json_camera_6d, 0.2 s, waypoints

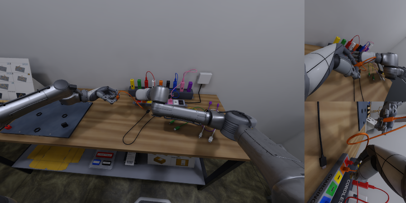R -55 -30 734, 8 -4 100, -100 -5 7, 15, tips 15 29 134, 16 73 135, 7 47 78, -11 43 71. L -188 -11 600, 89 46 0, -33 64 -69, 0, tips 18 -41 122, 19 -63 123, 7 -49 68, -11 -47 60. Base. Head 4 42. Camera 557, 0 -74 -68
{"right": {"position": [-0.055, -0.030, 0.734], "rotation": [-0.046, 0.998, 0.041, -0.996, -0.049, 0.074], "gripper": 0.015, "thumb": [0.015, 0.029, 0.134], "index": [0.016, 0.073, 0.135], "middle": [0.007, 0.047, 0.078], "ring": [-0.011, 0.043, 0.071]}, "left": {"position": [-0.188, -0.011, 0.600], "rotation": [0.320, -0.617, -0.719, -0.332, 0.638, -0.695], "gripper": 0.000, "thumb": [0.018, -0.041, 0.122], "index": [0.019, -0.063, 0.123], "middle": [0.007, -0.049, 0.068], "ring": [-0.011, -0.047, 0.060]}, "base": [0.000, 0.000, 0.000], "head": [0.074, 0.737]}

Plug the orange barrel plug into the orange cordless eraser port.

{"right": {"position": [-0.044, -0.028, 0.686], "rotation": [-0.047, 0.998, 0.039, -0.996, -0.050, 0.075], "gripper": 0.014, "thumb": [0.015, 0.029, 0.135], "index": [0.016, 0.071, 0.135], "middle": [0.007, 0.047, 0.080], "ring": [-0.011, 0.043, 0.071]}, "left": {"position": [-0.187, -0.011, 0.600], "rotation": [0.320, -0.616, -0.719, -0.332, 0.638, -0.695], "gripper": 0.000, "thumb": [0.017, -0.051, 0.118], "index": [0.021, -0.054, 0.119], "middle": [0.007, -0.049, 0.067], "ring": [-0.011, -0.047, 0.060]}, "base": [0.000, 0.000, 0.000], "head": [0.073, 0.737]}
